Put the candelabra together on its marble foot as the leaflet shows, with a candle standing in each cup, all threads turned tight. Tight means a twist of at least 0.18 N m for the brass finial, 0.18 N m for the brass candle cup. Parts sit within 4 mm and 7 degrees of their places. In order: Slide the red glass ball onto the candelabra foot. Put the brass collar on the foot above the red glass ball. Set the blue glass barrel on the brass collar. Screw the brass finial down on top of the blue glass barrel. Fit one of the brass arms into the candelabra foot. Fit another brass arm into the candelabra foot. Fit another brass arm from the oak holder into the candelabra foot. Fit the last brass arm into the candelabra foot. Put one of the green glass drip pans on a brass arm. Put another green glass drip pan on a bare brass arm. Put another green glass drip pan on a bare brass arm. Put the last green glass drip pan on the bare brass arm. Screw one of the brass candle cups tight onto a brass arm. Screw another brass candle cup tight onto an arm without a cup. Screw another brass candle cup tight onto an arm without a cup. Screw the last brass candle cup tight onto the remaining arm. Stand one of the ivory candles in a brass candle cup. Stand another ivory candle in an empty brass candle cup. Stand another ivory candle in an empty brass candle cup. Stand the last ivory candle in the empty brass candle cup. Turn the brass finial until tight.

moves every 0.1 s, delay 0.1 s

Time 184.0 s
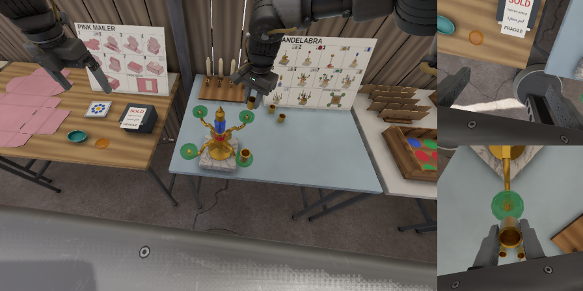C557 R527613364500600501424500565029e567518321 L409586353500600500599500488110e378501301

R497514495
R499512499
R500509500
R500507500
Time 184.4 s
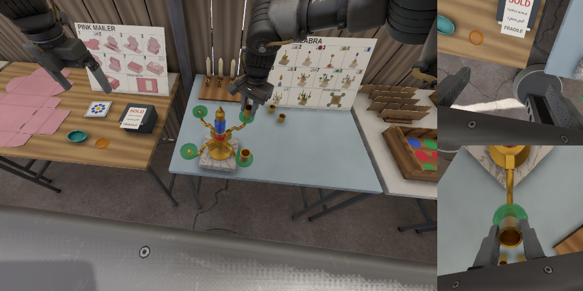C557 R526619362499600501423499564029e568522322 L409586353500600500599500488110e377501301

R500504499500513500500
R500502499500536500500
R499501499500555500500
R499502500500564500500
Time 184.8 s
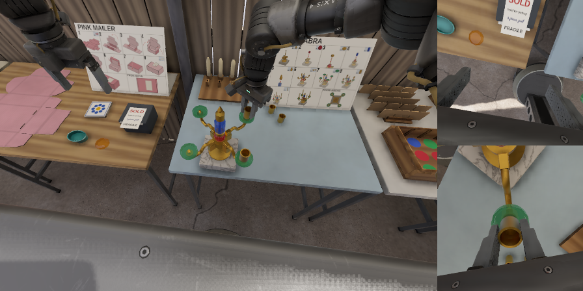C557 R526620362499600501444499583029e569525323 L409586353500600500599500488110e377501302

R499502500500566500500
R500502500500567500500
R500502500500566500500
R500502500500566500500e501508502
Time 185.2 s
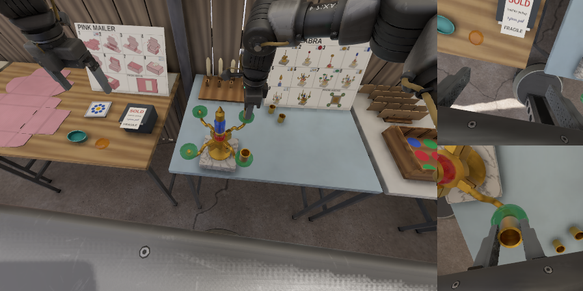C557 R526620362500600500526500597029e571531325 L409586353500600500599500488110e378501302

R500502500501565500500e499502501
R500502500501566499500e498499500
R500502500501567499500e497498500
R501502500500566499500
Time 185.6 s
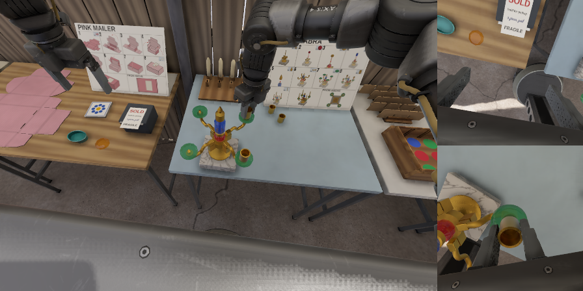C557 R526620362500600500590500544029e571531325 L409586353500600500599500488110e377501302

R501501500500566499500e498500500
R501501499500565499500e498497499
R501501499500566499500
R501501499500566499500e499500500
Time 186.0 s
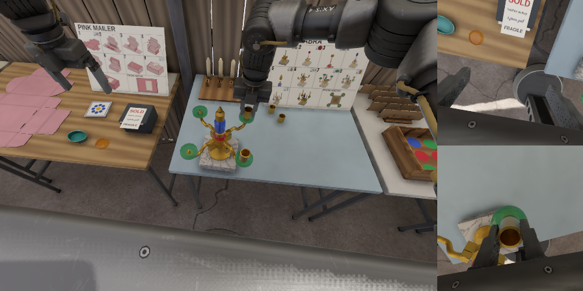C557 R526620362500600500592500460029e571531325 L409586353500600500599500488110e378501302

R500501500500566500500e500501500
R500501499500565500500e500499500
R500501499500565500500e501500500
R500501499501565500500e502500500
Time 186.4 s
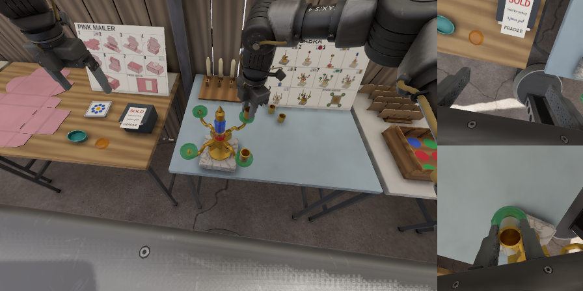C557 R526620362500600499529499404029e571531325 L409586353500600500599500488110e378501302

R500501500501565500500e501500500
R500501500501565500500e501503501
R500502500500566500500e500502501
R500502500500566499500e500501500
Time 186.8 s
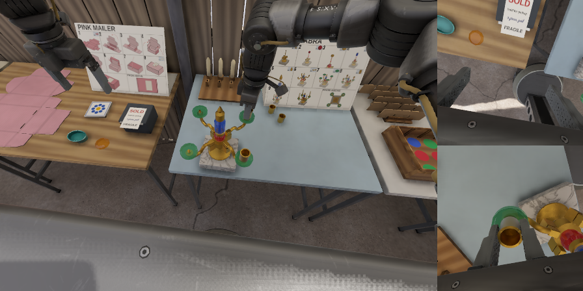C557 R526620362499600499447499415029e571531325 L409586353500600500599500488110e377501302

R499502500500566499500e500502500
R499502500501565499500
R500502500501552499500
R500503500501529499500
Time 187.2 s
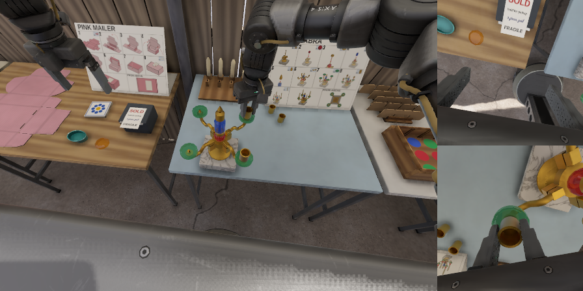C557 R526620362499600499401499485029e572533325 L409586353500600500599500488110e378501302

hold
R499502500
hold
R499502500500500500510
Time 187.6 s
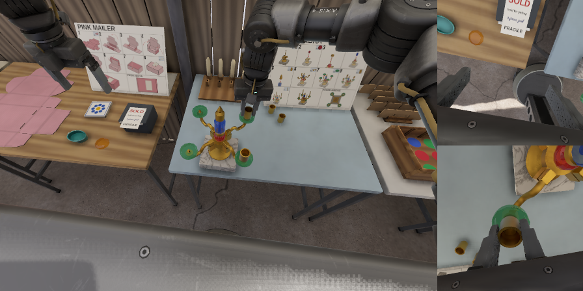C557 R526620362499600500400499501029e573534325 L409586353500600500599500488110e378501302

R499502500500500500508
hold
hold
R500499500500495499500
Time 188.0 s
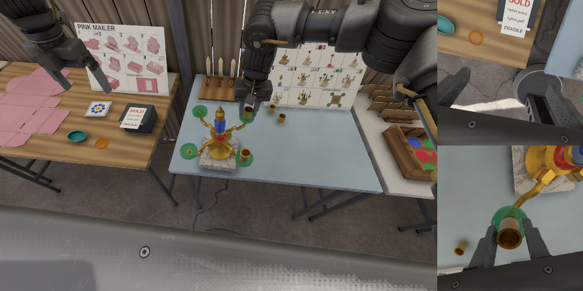C557 R526621362499600500400499501037e573534325 L409586353500600500599500488110e378501301

R500498499500475499500
R500498500501452499500e495485497
R500498500501437500500
R500499500500432500500
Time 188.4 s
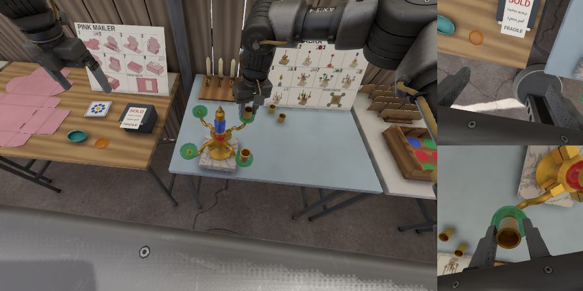C557 R526620362500600501412500452037e571530324 L409586353500600500599500488110e378501301

R500500499499433500500e493484496
R501500500500433500500
R501499500500432500500
R500499500500433500500
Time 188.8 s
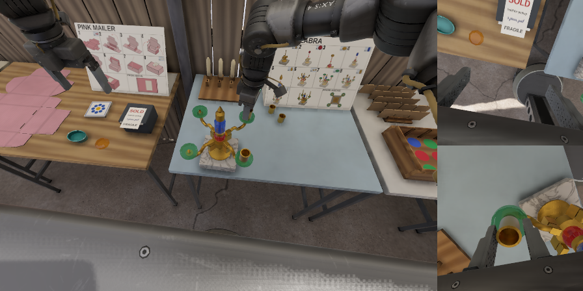C557 R526620362500600500482500402037e568524323 L409586353500600500599500488110e378501301

R500499500500433500500
R500500500500433500500
R500500500500432500500e496496499
R500500500500432500500e503501500
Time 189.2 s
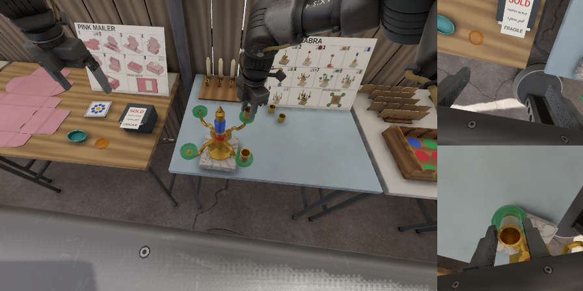C557 R526620362500600500565500424037e565520322 L409586353500600500599500488110e378501302

R500500500500432500500e503503501
R501500500500433500500e500500500
R500500500500433500500e500500500
R500500500500432500500e500500500
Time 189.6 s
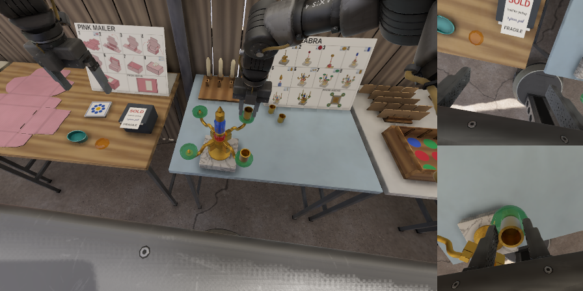C557 R526620362500600500600500502037e566521322 L409586353500600500599500488110e377501301

R500500500500432500500
R501500500500433500500e500498499
R500499500500433500500e502501500
R500500499500432500500e504503501
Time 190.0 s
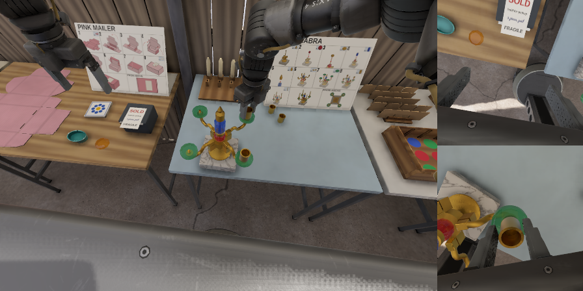C557 R526620362500600500561500579037e566521322 L409586353500600500599500488110e378501302

R500500500500433500500e500499500
R501500500500437500463e500499500
R500500500500458500500
R500500500500481500500
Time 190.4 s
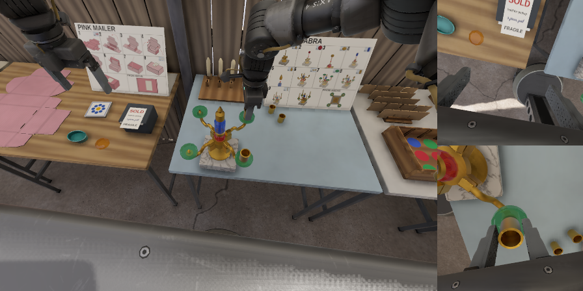C557 R526620362500600500487500599029e566521322 L409586353500600500599500488110e378501302

hold
R500500500500504500500
R500500500500525500500
R500500500500548500500
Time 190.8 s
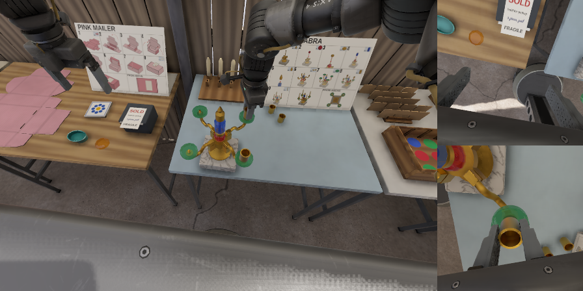C557 R526620362500600500493500600028e566521322 L409586353500600500599500488110e378501302

R500500500500563500500
R500500499500567500500
R500500499500568500500
R500501500501568500500
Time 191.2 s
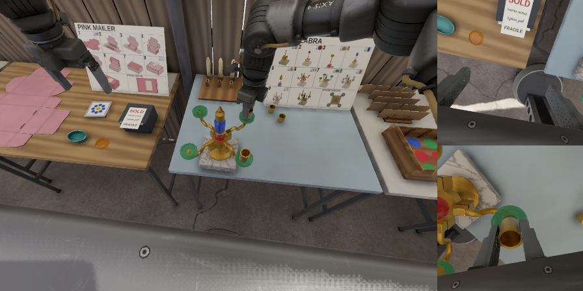C557 R526620362500600500571500571028e569527324 L409586353500600500599500488110e377501301

R500501500500567500500
R500501500500567499500e502509502
R500502500500567499500e501502500
R500502500501567499500e499499500
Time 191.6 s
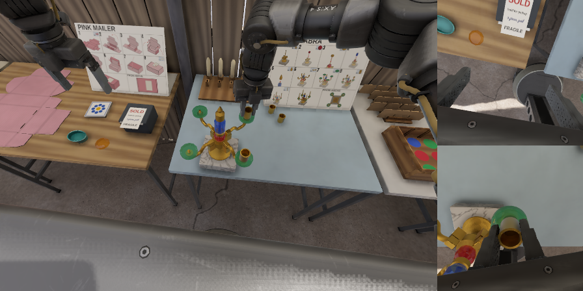C557 R526620362499600499600501490028e571531325 L409586353500600500599500488110e377501302

R500502500501568499500e499499500
R500502500501567499500e498500500
R499502499500567499500e498501500
R499501499500567499500e498500500
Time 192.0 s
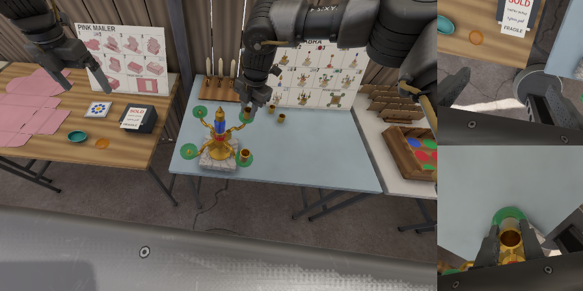C557 R526620362500600500555500416028e571531325 L409586353500600500599500488110e377501302

R499501499500567499500e499500500
R499501500501567500500e499499500
R499501500501567500500e500500500
R499502500500567500500e501501500
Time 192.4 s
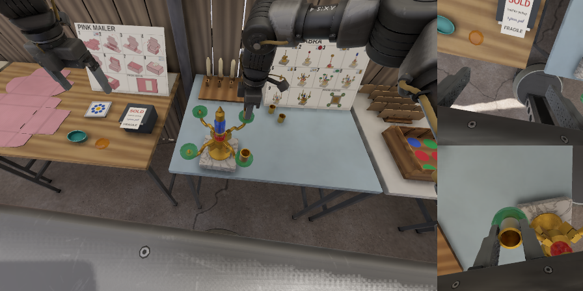C557 R526620362500600500470500405028e571531325 L409586353500600500599500488110e378501302

R500502500500568500500e499500500
R500502500500568499500e499501500
R500501500501567499500e499500500
R500501500501563499500
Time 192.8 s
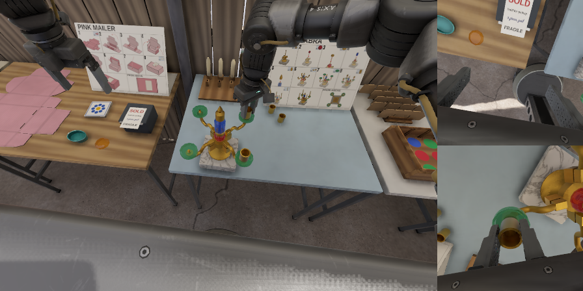C557 R526620362500600499407499462028e571531325 L409586353500600500599500488110e378501302

R500501500501544499500
hold
hold
hold
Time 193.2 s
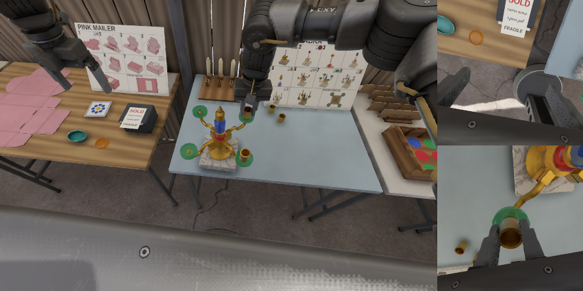C557 R526620362500600500400500500028e572533325 L409586353500600500599500488110e378501302

R501501501501500499510
R501501501501500499508
hold
hold
R500500500500495500500
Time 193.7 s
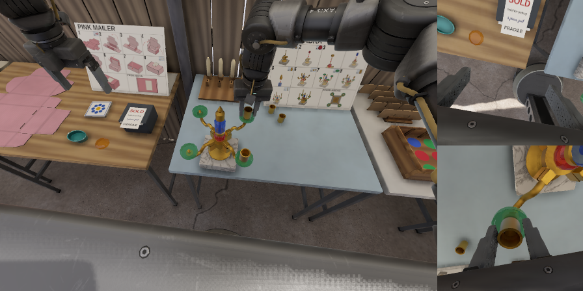C557 R526620362500600500400500501036e571533325 L409586353500600500599500488110e378501301

R500499499500475500500
R500499499500452500500e496486497
R500500500500437500500
R500500500500434500500
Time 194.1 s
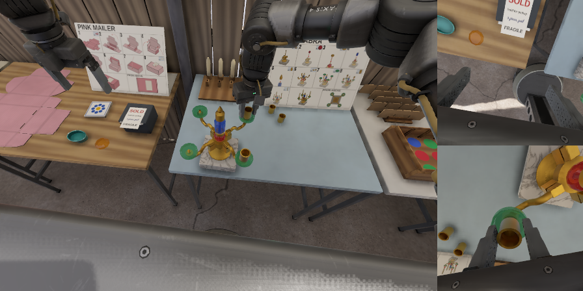C557 R526620362500600500412500452036e570529324 L409586353500600500599500488110e378501301

R500500500500433500500
R500500500500433500500e492482495
R500500500500432500500
R500499500500433500500
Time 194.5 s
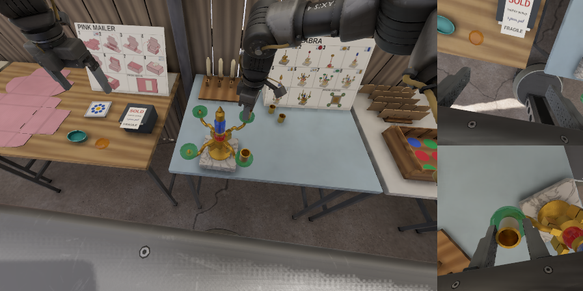C557 R526621362500600500482500402036e567523323 L409586353500600500599500488110e378501301

R500500499500432500500e495491497
R501500500500433500500e499498499
R501500500500433500500e500500500
R501500501500433500500e500500500
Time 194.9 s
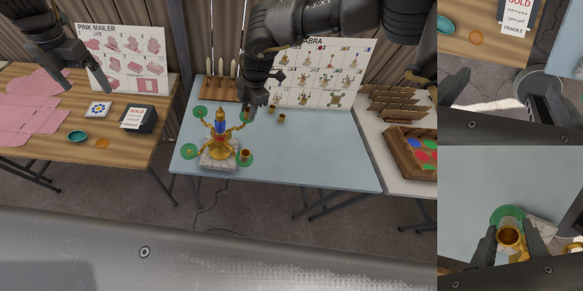C557 R526620362500600500565500424036e566521322 L409586353500600500599500488110e378501301

R500499500500433500500e500500500
R500500500500433500500e501502501
R500500500500432500500e501501500
R500500500500433500500e498499500
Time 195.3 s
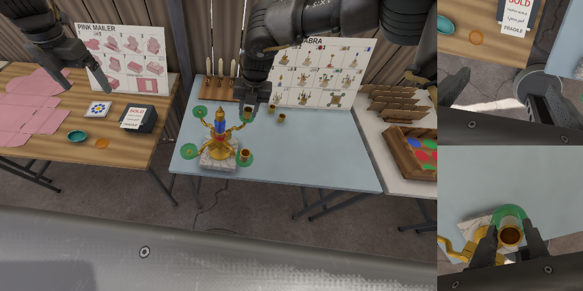C557 R526621362500600500600500502036e566521322 L409586353500600500599500488110e378501302

R500500499500432500500e499500500
R500499500500432500500e500499500
R500500500500433500500e501501500
R500500500500433500500e500500500
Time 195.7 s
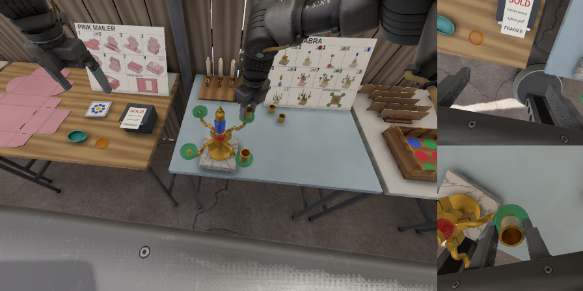C557 R526620362500600500561500580036e566521322 L409586353500600500599500488110e378501302

R500500500500433500500e501500500
R500500500500436500464e500499500
R500500500500457500500
R500500499500480500500
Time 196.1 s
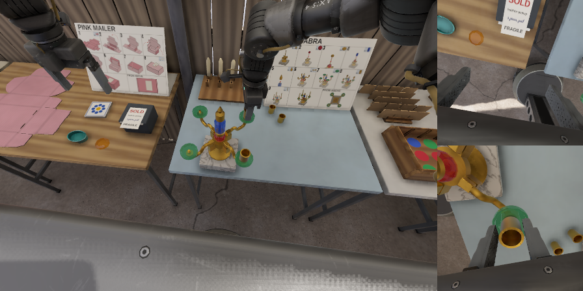C557 R526621362500600500487500599035e566521322 L409586353500600500599500488110e378501302

hold
hold
hold
R500500500500504500500
R500500500500525500500
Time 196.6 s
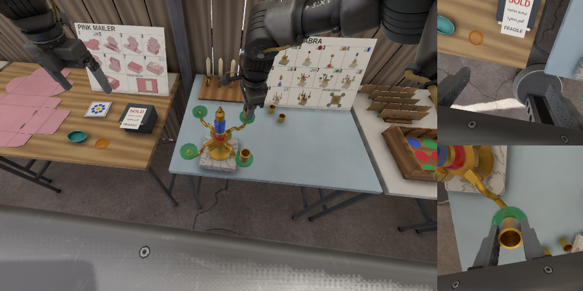C557 R526621362500600500483500599029e566521322 L409586353500600500599500488110e377501302

R500500500500548500500
R500500500500564501500
R500500500500567501500
R500500499500567500500
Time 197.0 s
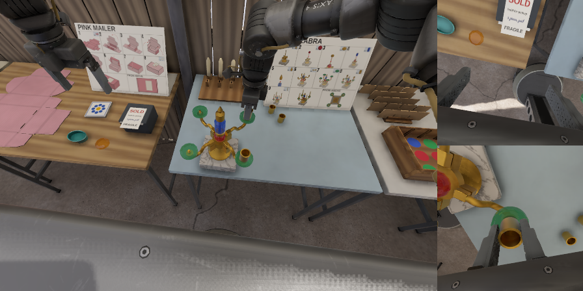C557 R526621362500600500544500590029e569526323 L409586353500600500599500488110e378501301

R500500499500567500500
R500500500500567500500
R500501500500568500500e501508502
R500501500500567500500e499503501
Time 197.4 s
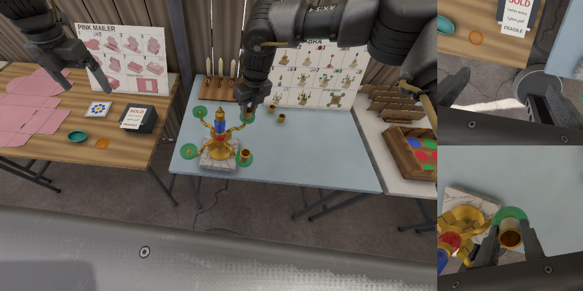C557 R526620362500600500597500523029e571532325 L409586353500600500599500488110e377501302

R500501500501567499500e499500500
R499501500501567499500e499500500
R499501499501568499500e498500500
R499501499500568500500e498499500
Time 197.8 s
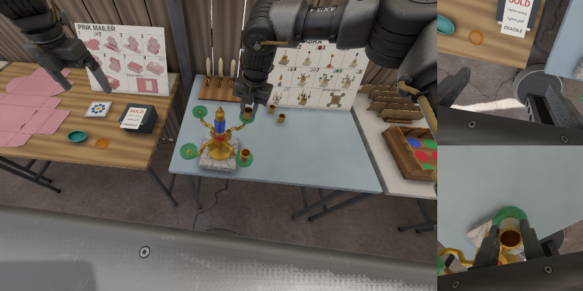C557 R526620362500600500579500439029e571531325 L409586353500600500599500488110e377501302

R499501499500567500500e499500500
R499502500500566500500e500500500
R499501500500567500500e499500500
R499502500500568500500e500500500
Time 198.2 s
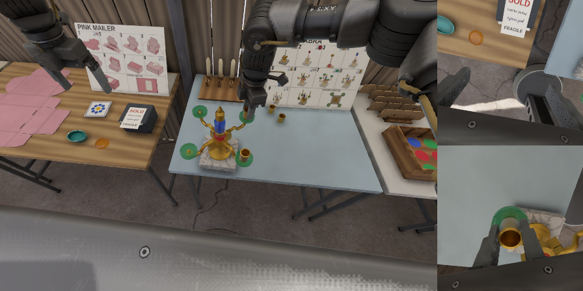C557 R526620362500600500503500400029e571531325 L409586353500600500599500488110e377501302

R500501500500567499500e500501500
R500501500500567499500e499500500
R500501500501567499500e500504501
R500501500501568499500e500501500
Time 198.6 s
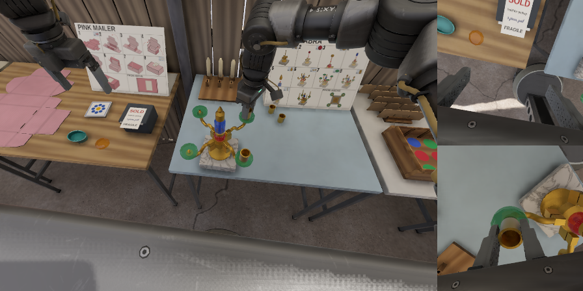C557 R526620362500600499425499434029e571531325 L409586353500600500599500488110e378501302

R500501500501564499500
R501501500500543500500
hold
hold
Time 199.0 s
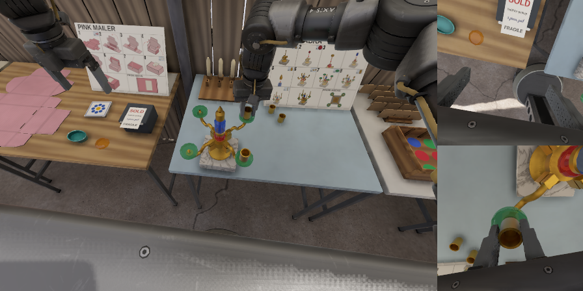C557 R526620362499600499400499499029e572533325 L409586353500600500599500488110e378501302

R500501501501500499500
hold
R500501500501500499510
R501501500501500499508
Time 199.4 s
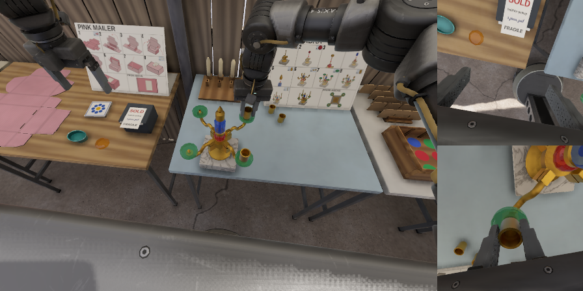C557 R526620362499600499400499500029e572533325 L409586353500600500599500488110e378501302

hold
hold
R500499500500487499500e496493499
R500499500500463500500
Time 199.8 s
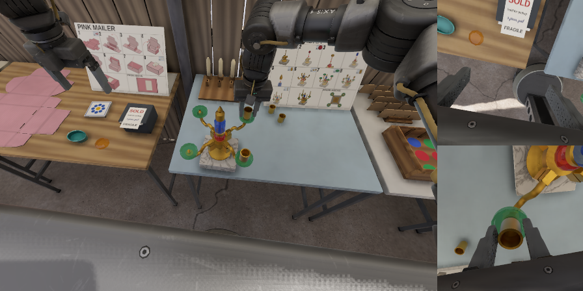C557 R526621362500600500400500500037e572533325 L409586353500600500599500488110e378501301

R499499500500443500500
R500500500500435500500e494484496
R500500500500433500500
R500499500500432500500
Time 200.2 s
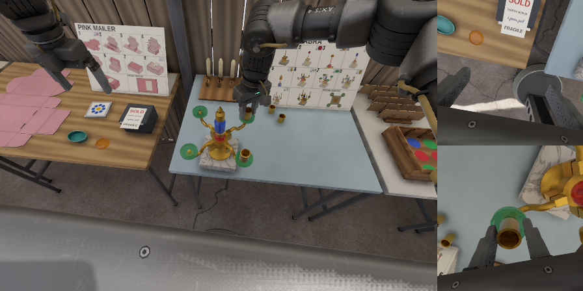C557 R526621362500600500425500434037e569527324 L409586353500600500599500488110e378501301

R500499500500433500500e492483495
R500500500500432500500
R501500500500432500500e494488496
R500500499500433500500e497494498
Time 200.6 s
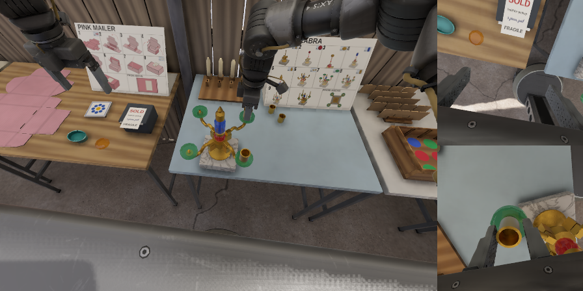C557 R526621362500600500505500400037e566522322 L409586353500600500599500488110e378501302

R500500500500433500500e500500500
R500500500500433500500e500500500
R500500500500432500500e502501500
R501500500500433500500e500499500
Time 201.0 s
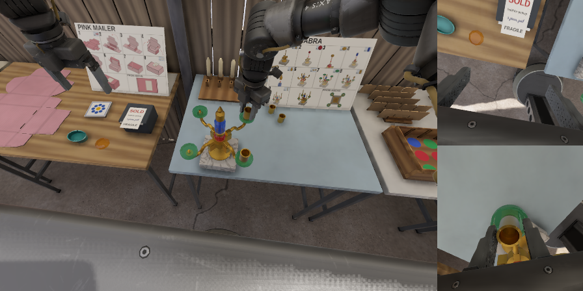C557 R526621362500600500580500440037e566521322 L409586353500600500599500488110e378501301

R500500500500432500500e500500500
R500500500500433500500e500500500
R500500500500433500500e500500500
R501500500500432500500e500500500
